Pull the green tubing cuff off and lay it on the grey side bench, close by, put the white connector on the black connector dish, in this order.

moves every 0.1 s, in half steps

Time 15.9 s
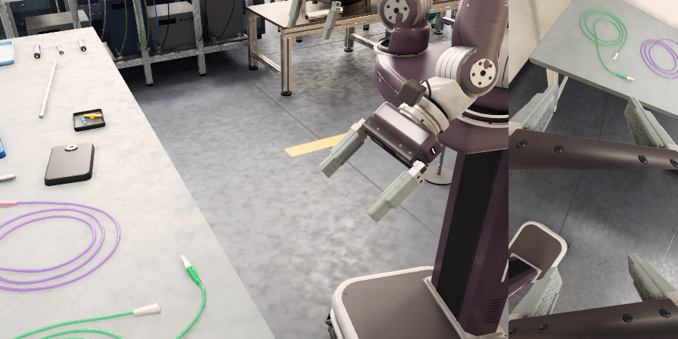C532 R532597570473595486418485556094e590496549 L528600391428562469449484584094e590504437

hold
B503499504
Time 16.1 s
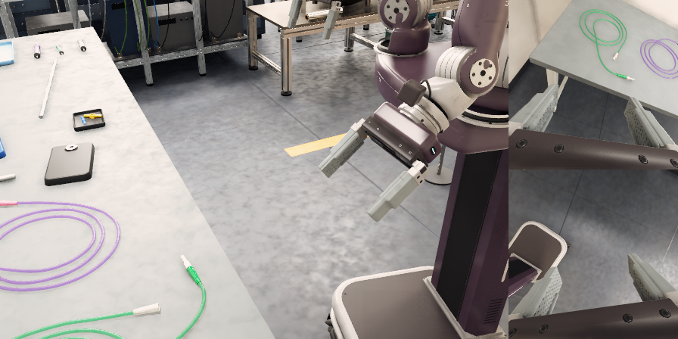C532 R532597570473595486418485556094e590496549 L528600391428562469449484584094e590504437

B510496515
B519493529
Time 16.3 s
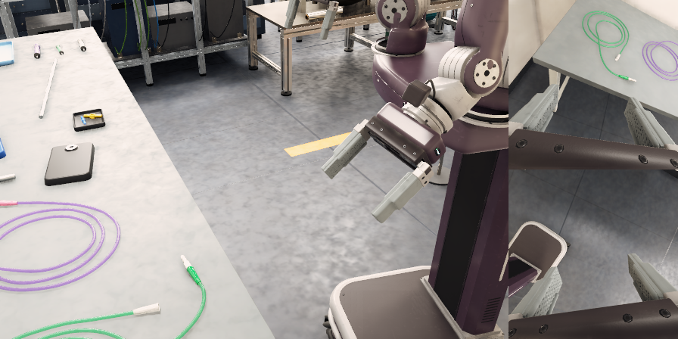C532 R529596568473595485417485554094e588496549 L529600389429562467447483583094e589504437

L495500502 B529490544
B537488556
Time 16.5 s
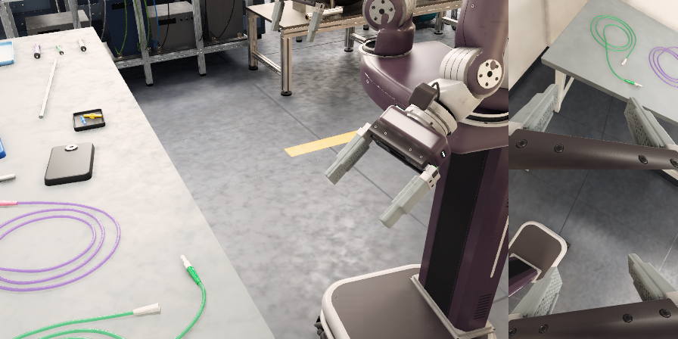C532 R518596563474595483414485548094e580496548 L531600385431562462441483579094e587504436

B544486567
B548485573
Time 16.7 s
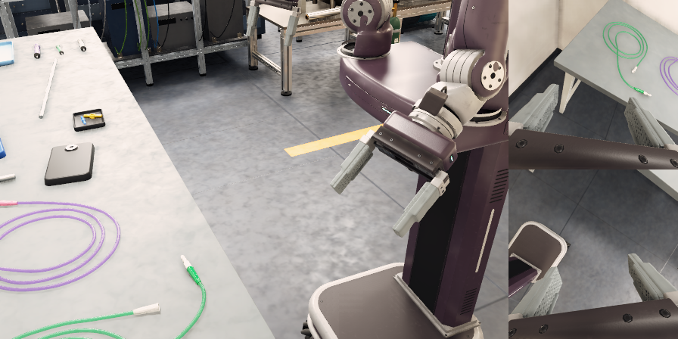C532 R502597555476595481409485539094e566496546 L533600379436562455433484573094e585504436

B550485576
B550485576
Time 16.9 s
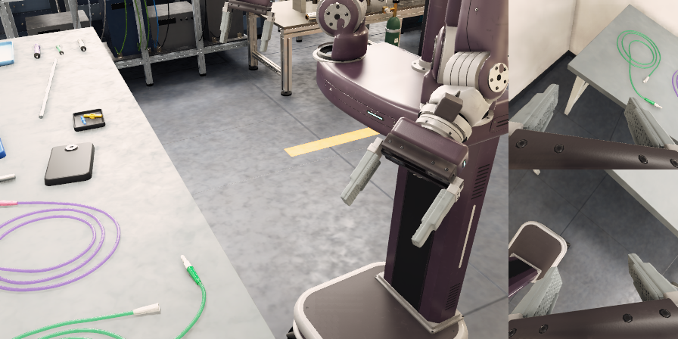C532 R486597544479595478405485529094e552496543 L536600373441562448426484565094e582504435

B547485572
L501500498 B543486565
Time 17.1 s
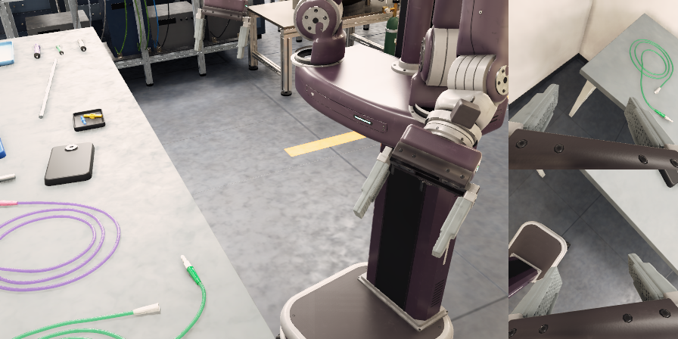C532 R473597533481595476403486519094e538496538 L540600367447562443419484557094e580504434

B537488556
B529490544
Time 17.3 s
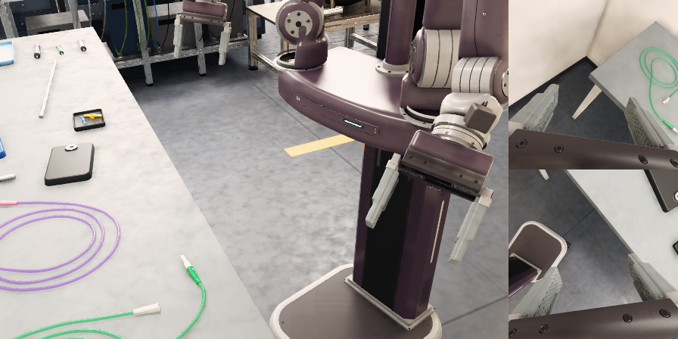C532 R463597523483595475402486511094e527496533 L543600363451562439415484551094e577504433

B519493530
R507496504 B509497515
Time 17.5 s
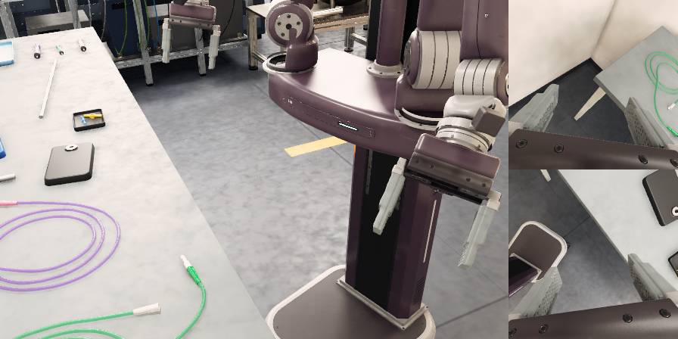C532 R459597518484595474401486507094e521496529 L545600361454562437413484547094e576504432

hold
hold
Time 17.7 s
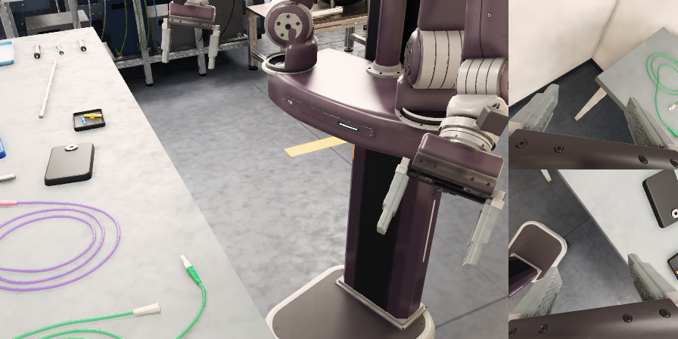C532 R460597518484595474401485507094e521496529 L546600362454562437413484547094e576504432

hold
hold
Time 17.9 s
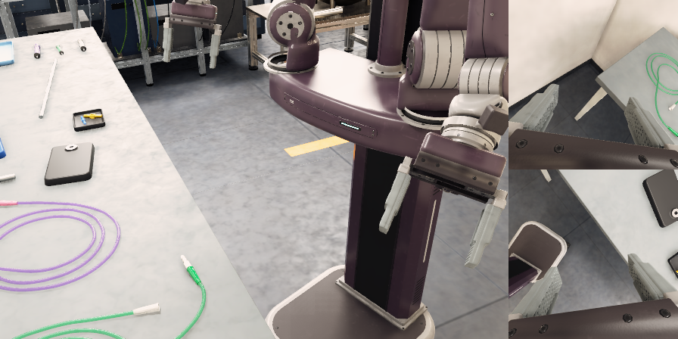C532 R460596518484595474401485507094e521496529 L546600362454562437413483547094e576504432

hold
hold
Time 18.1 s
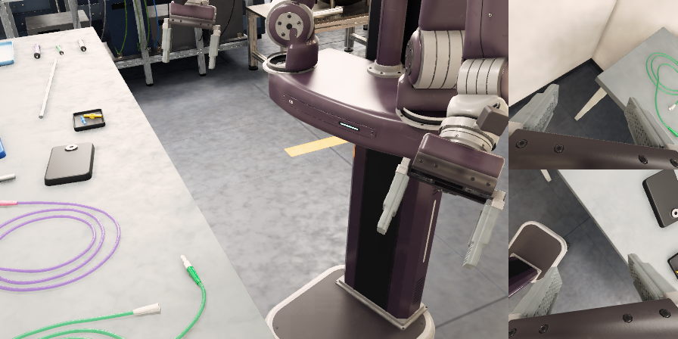C532 R460597518484595474401485507094e521496529 L546600361454562437413484547094e576504432

hold
R503500486498498499460 L491500504496508498460
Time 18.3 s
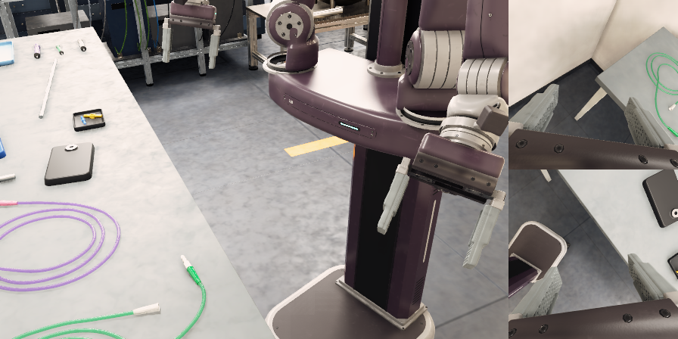C532 R460597518484595474401485507092e521496529 L546600362454562437414484548094e576504432

R502504465498496499460 L478502509496516496460
R502506443496492498461 L462506512492526494460
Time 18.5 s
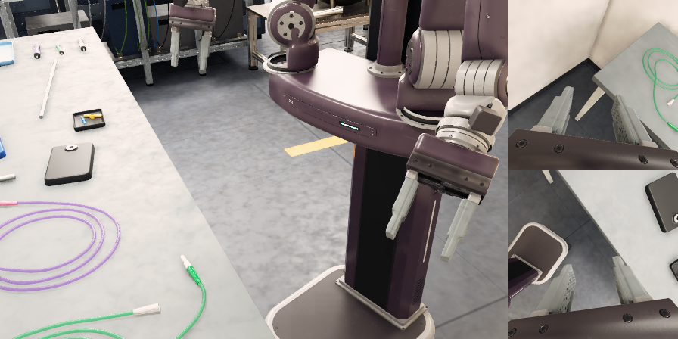C532 R460597513485595473401486506054e520496529 L543600363451562439417487554054e576504431

R505508428496490496500 L452508516490534493478
R506508420494488495500 L448508519488536492500
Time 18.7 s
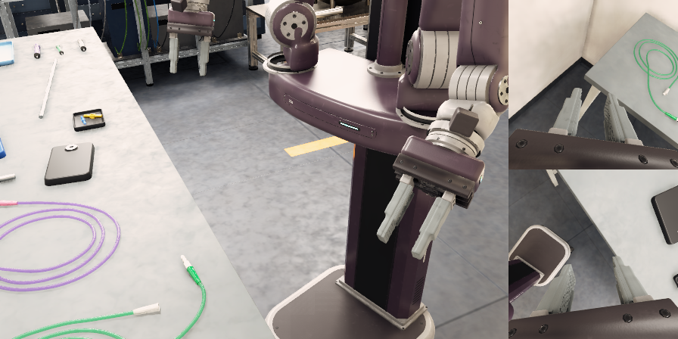C532 R461598508487595472401487503054e518496529 L539601364446561442422490562034e575505430

R506508418493488496500 L446506518488536492500
R506508418493488496500 L448508519488538492500
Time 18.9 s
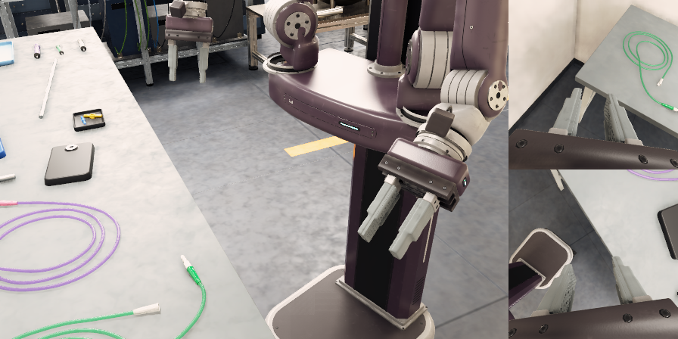C532 R461599497490595470401489498039e515496529 L532602366440560448433497574034e574506428

R505510420493490496500 L449510521488538492500
R506510420493490496500 L450510520488538492500
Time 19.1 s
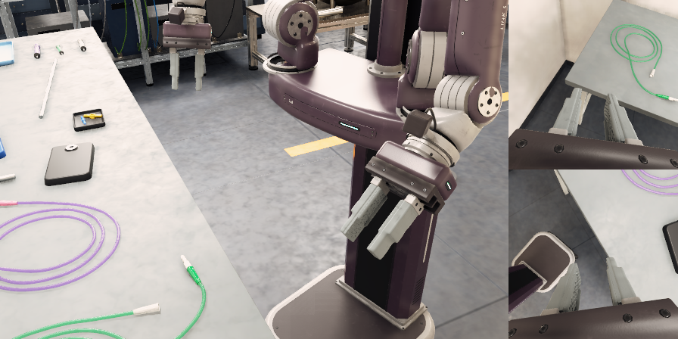C532 R462601489493595468401490495038e511497527 L527604368435560454443502582034e572507426

R506510420493488496500 L449510521488538492500
R507508419491488496500 L450510520487538491500
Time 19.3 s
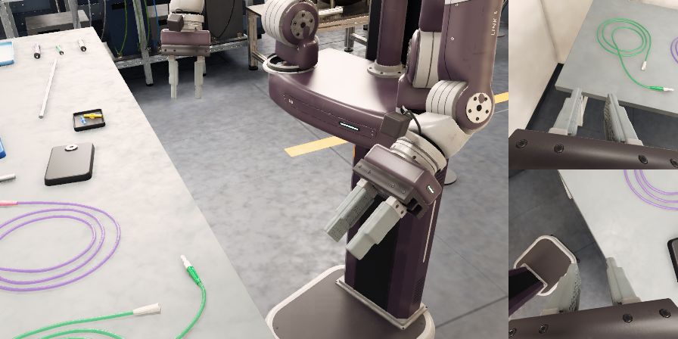C532 R462602481495594466401492490038e508497524 L522605370431561460455507589034e571508424

R506508420491488496500 L452510520487538491500
R506510420493488496500 L451510522488538492500
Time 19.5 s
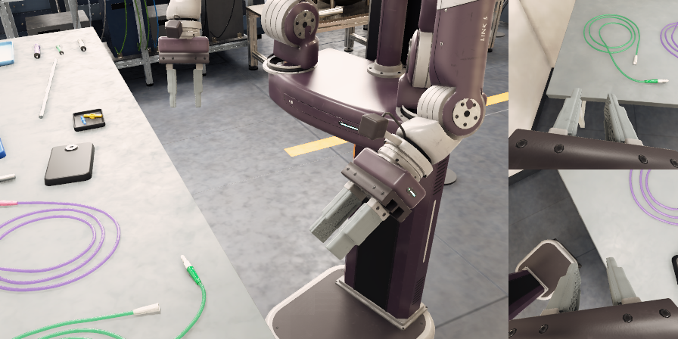C532 R463603473498593464401493486038e504498521 L516606372428561467468513594034e569509423

R506512420493490496500 L451510522488538492500
R506512420493490496500 L452510520488538492500
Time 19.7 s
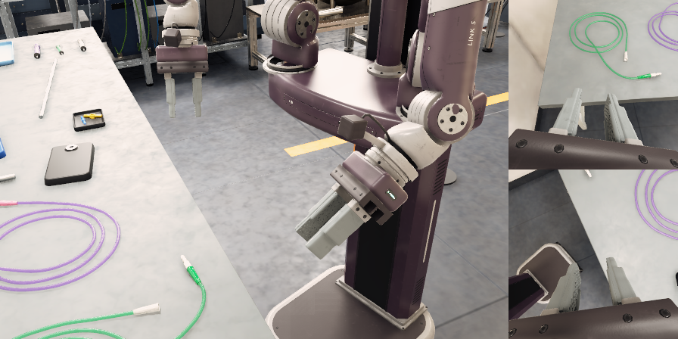C532 R464605464501593463402494483038e500500516 L511607374426563474481518597034e566510421

R506512422493488496500 L453512521488538492500
R506512422493488496500 L453512521488536492500
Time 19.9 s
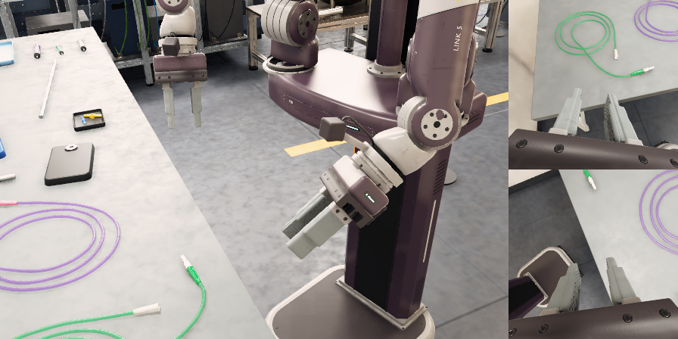C532 R464606456504592461402495479038e497501511 L506609376425564481495522597034e564512419

R506512422491490496500 L453512521488536492500
R507512423493490496500 L455514522488538492500
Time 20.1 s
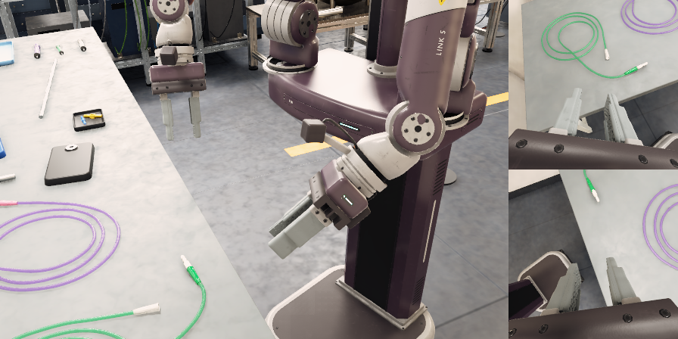C532 R464608448507591460403496476038e494504506 L501610378425566488508526596034e561513418

R507514423493488496500 L457514523488538492500
R507516423493488496500 L458514521488536492500
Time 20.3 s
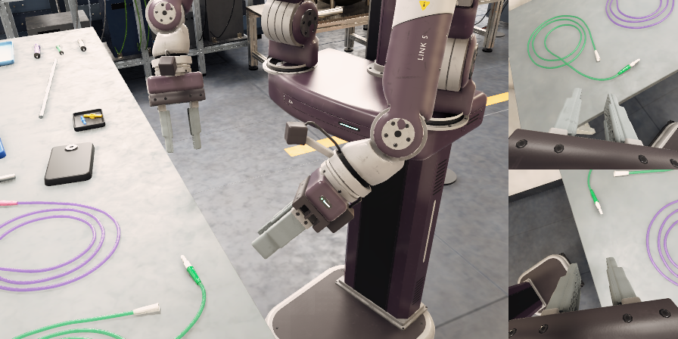C532 R465609440510591459404497471038e492506501 L497612380427568496522530593034e558515416

R507518423493488496500 L458516521488536492500
R505518424493490496500 L457518523488538492500
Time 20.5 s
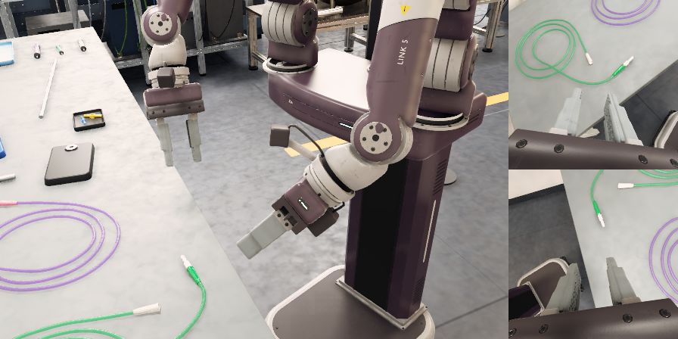C532 R466612432513590458405498468038e489510496 L492614382429570502535533588034e555516415

R506520425493490496500 L458518521488538492500
R506522427493490496500 L461520520488536492500
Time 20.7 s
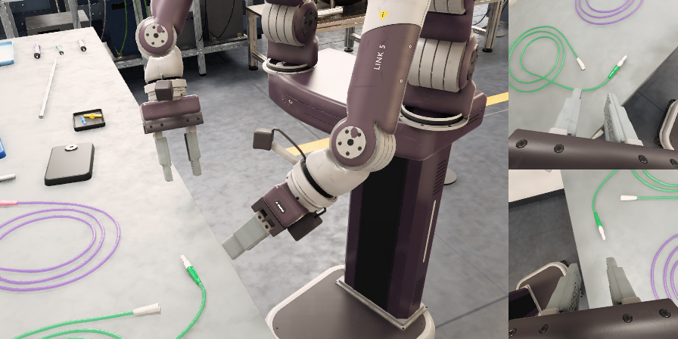C532 R466614424515589457407499464038e487514490 L488617384432572509548535581034e551518414

R506526427493488496500 L461522520487536491500
R506530429493488496500 L462524521488536492500
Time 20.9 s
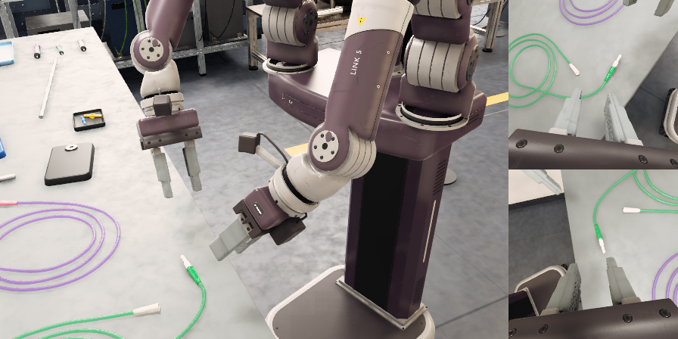C532 R467617416519588456408500460038e486518485 L483619386436575514559537572034e548521413

R505536433493490496500 L462524521488536492500
R506544440493490496500 L467528521488536492500
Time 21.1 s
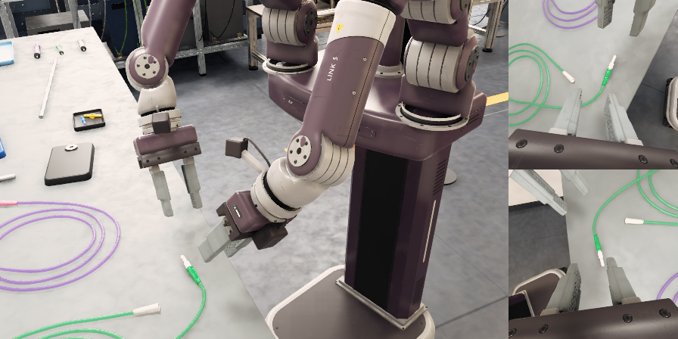C532 R467621409522587455410500457038e484524480 L480622388440578519569538562034e544523412

R505550451493490496500 L470530519488536492500
R504542470494492499500 L479524514492526494500
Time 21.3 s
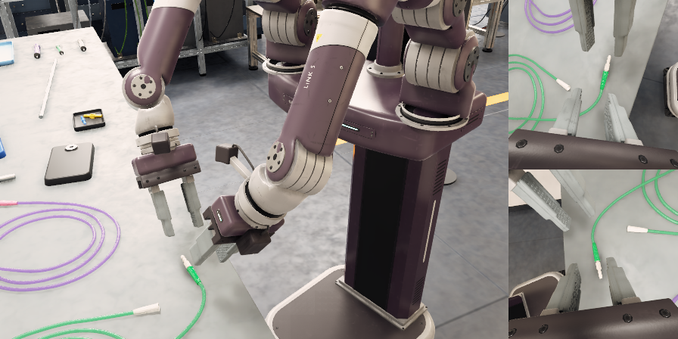C532 R468627405525586455412501453038e482530475 L477626390446580524578537551034e540527411

R502528487494496499500 L488514510493516496500
R501512498 L496504507496508498500
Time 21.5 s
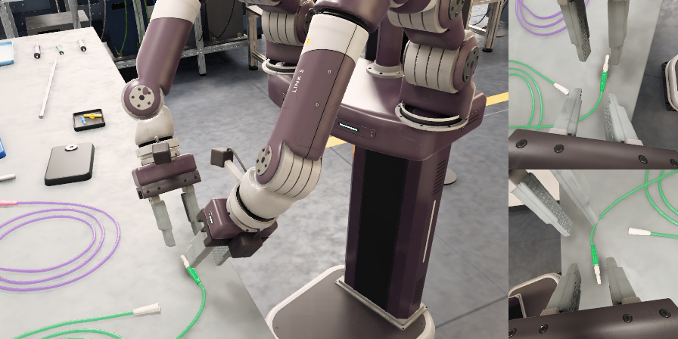C532 R468629404525585454412500453038e481533473 L476627390448582525580537546034e538528411

L500500504
R501498503500500500500
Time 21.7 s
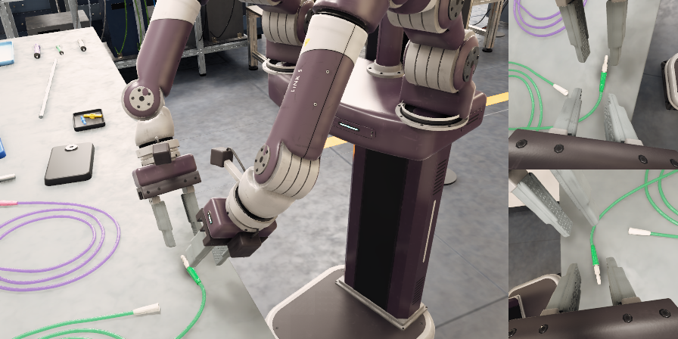C532 R468629404525585453412500453038e481533473 L476627390448582525581537546034e537528410

hold
hold
hold
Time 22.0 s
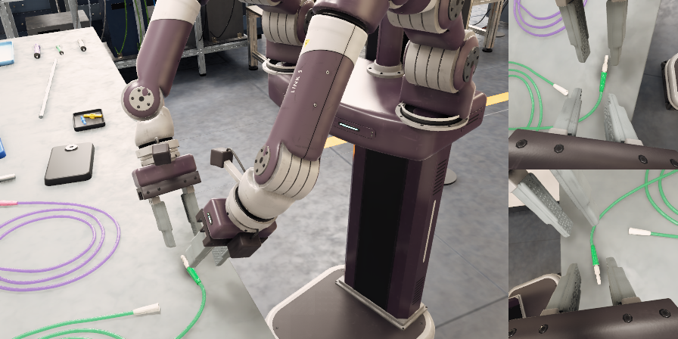C532 R468629404525585453412500453038e481534473 L475627390448582525580537546034e537529410

hold
L503496504
R503496504 L502496505
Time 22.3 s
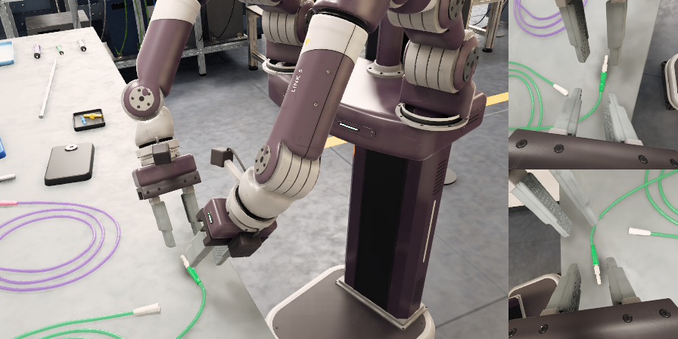C532 R468629404525585453412500453038e481533473 L476627390448582525580537546034e538528411

hold
hold
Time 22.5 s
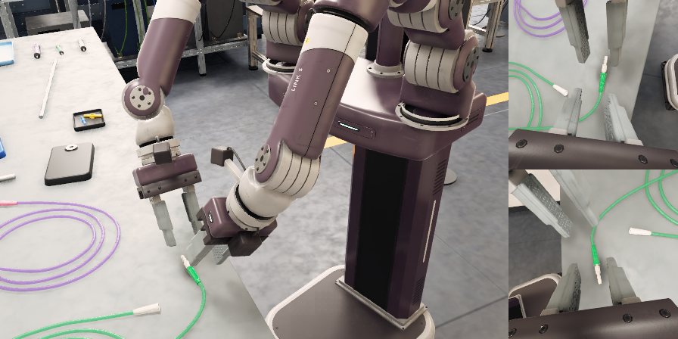C532 R468629404525585453412500453038e481533473 L476627391448582525580537546034e538528411

hold
R500512500500498500486
R498526499
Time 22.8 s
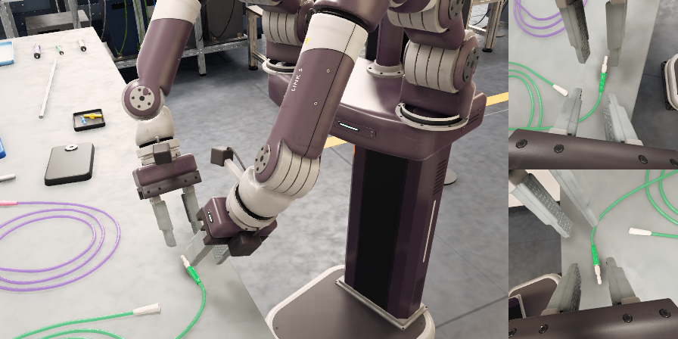C532 R468630404526585454412500452025e481534473 L476627391448582525580537546034e538528411

R498538499500498500500
R498540499499496502500
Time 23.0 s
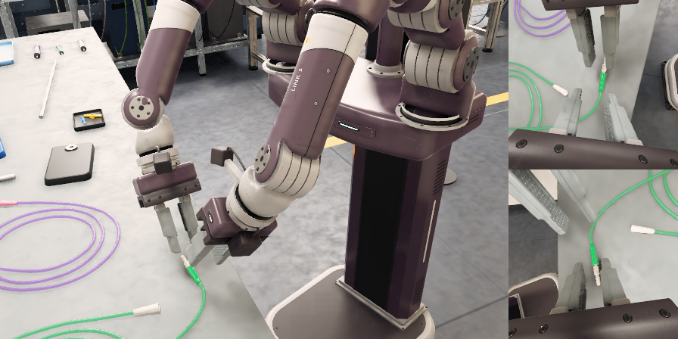C532 R468633403526585454413500452024e480537472 L476627391448582525580537546034e538528411

R500536500
R500530500
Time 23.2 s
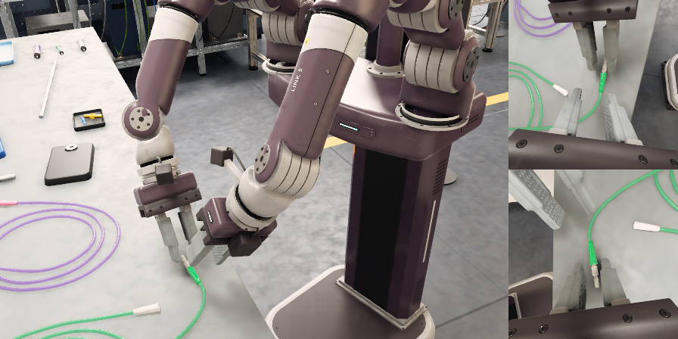C532 R468638403526585454413500450024e479540470 L476627391448582525580537546034e538528411

R502520501
R501510503
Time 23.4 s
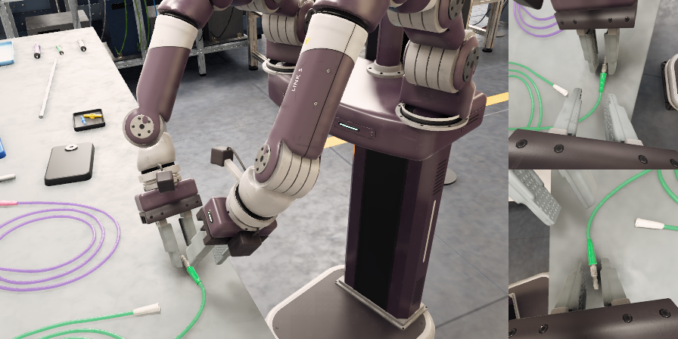C532 R468641403526585454413500450024e478542470 L476627391448582525580537546034e538528411

R501502503
hold
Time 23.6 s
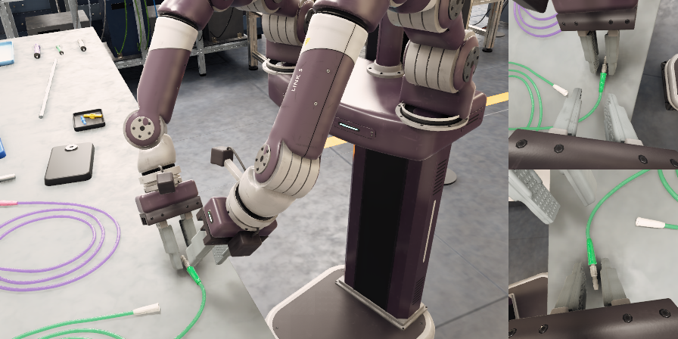C532 R468641403526585454413500450024e478542470 L476627391448582525580537546034e538528411

hold
R501498503500500500476
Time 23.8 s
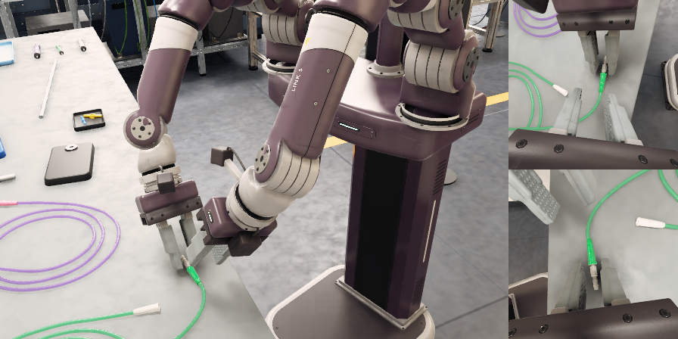C532 R468641403526585454413500450022e478542470 L476627391448582525580537546034e538528411

hold
hold
hold
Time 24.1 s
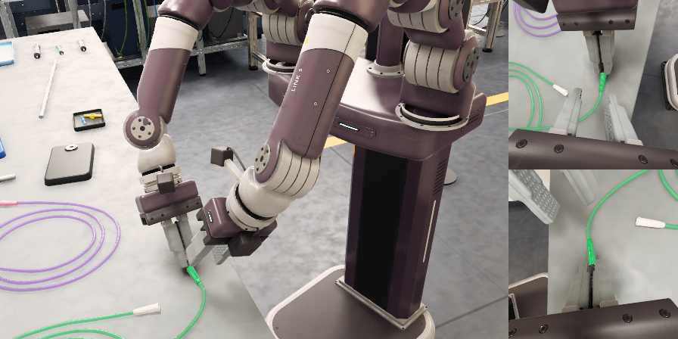C532 R468641403526585454413500450008e478542470 L476627391448582525580537546034e538528411

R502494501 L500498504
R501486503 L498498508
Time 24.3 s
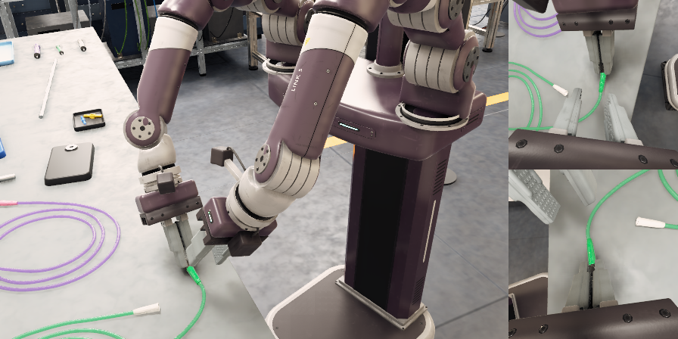C532 R468641403526585454413500450008e478542470 L476627391448582525580537546034e538528411

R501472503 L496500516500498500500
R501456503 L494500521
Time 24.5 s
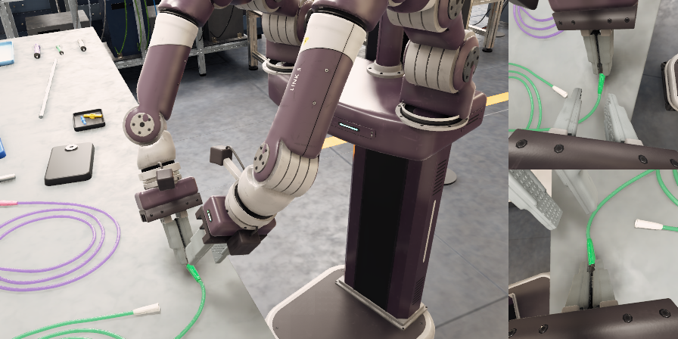C532 R468639403526585454413500450008e479540470 L475627392448582525580537547034e537528411

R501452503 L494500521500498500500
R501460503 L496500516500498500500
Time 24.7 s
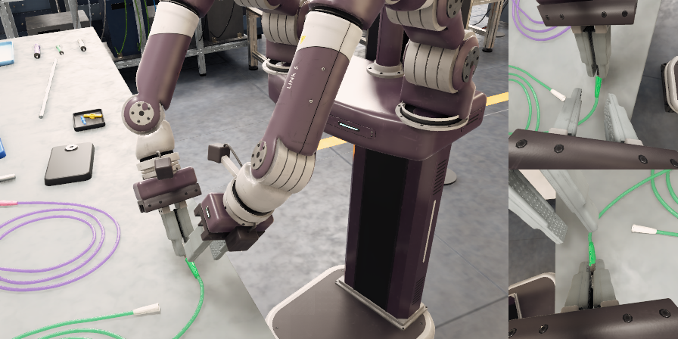C532 R468634403526585454413499450009e480537472 L474627394448582524580537547034e537528413

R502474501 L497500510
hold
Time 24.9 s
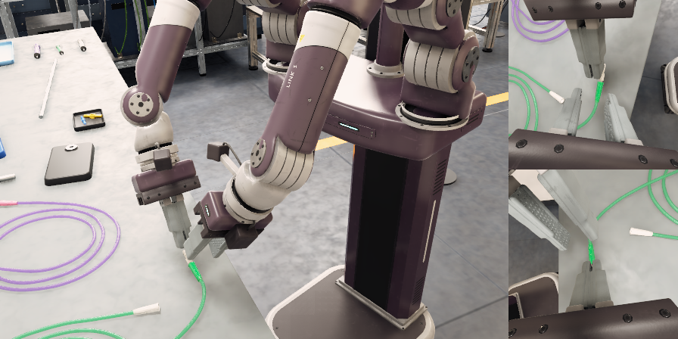C532 R468632403526585454413500450001e480535472 L474628395448582524580537548034e536527413

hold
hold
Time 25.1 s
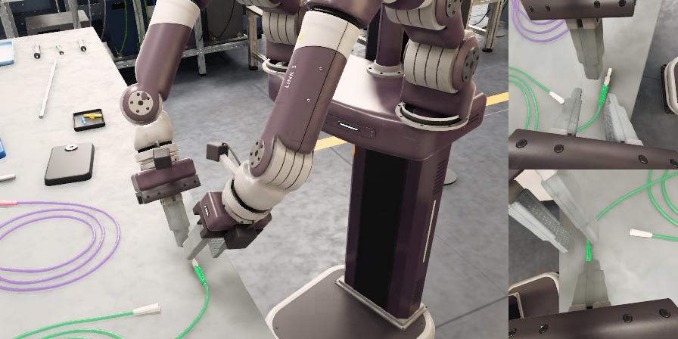C532 R468631403526585454413500450000e480535472 L474628395448582524580537548034e536527413

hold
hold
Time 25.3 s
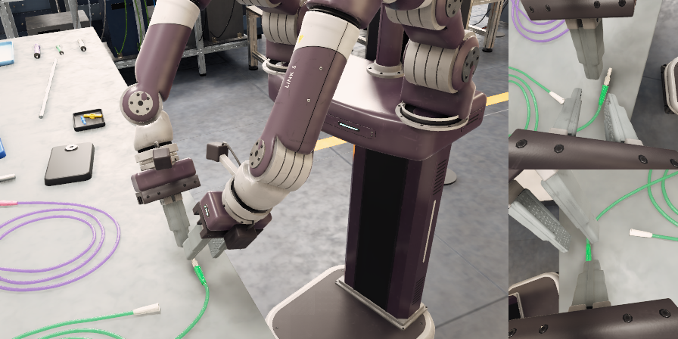C532 R468631403526585454413500450000e480535472 L474628395448582524580537548034e536527413

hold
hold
